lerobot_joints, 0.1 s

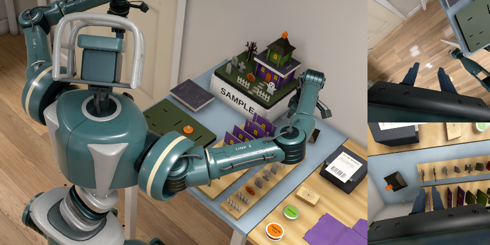R joints 105 45 -108 64 -77 88 -71, 569 -364 128, 0 1 -100, -100 3 0, 16. L joints 96 57 -77 94 95 -108 -16, 470 314 198, 0 -1 -100, -82 -57 1, 48. Torso joints 328. Base. Camera -681 -666 1320, 61 36 -71, 58 -81 9
{"right_j1.pos": 104.9, "right_j2.pos": 44.9, "right_j3.pos": -108.1, "right_j4.pos": 63.6, "right_j5.pos": -76.7, "right_j6.pos": 88.1, "right_j7.pos": -71.2, "right_grip.pos": 15, "left_j1.pos": 95.9, "left_j2.pos": 56.5, "left_j3.pos": -76.5, "left_j4.pos": 93.9, "left_j5.pos": 95.2, "left_j6.pos": -108.0, "left_j7.pos": -16.4, "left_grip.pos": 43, "t1.pos": 327.6, "forward.pos": 0.0, "left.pos": 0.0, "turn_left.pos": 0.0}

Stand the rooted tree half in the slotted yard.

{"right_j1.pos": 102.3, "right_j2.pos": 43.7, "right_j3.pos": -108.4, "right_j4.pos": 58.0, "right_j5.pos": -77.2, "right_j6.pos": 86.2, "right_j7.pos": -70.1, "right_grip.pos": 15, "left_j1.pos": 95.9, "left_j2.pos": 56.6, "left_j3.pos": -76.5, "left_j4.pos": 93.9, "left_j5.pos": 95.2, "left_j6.pos": -108.0, "left_j7.pos": -16.4, "left_grip.pos": 43, "t1.pos": 327.6, "forward.pos": -0.1, "left.pos": 0.1, "turn_left.pos": 0.0}
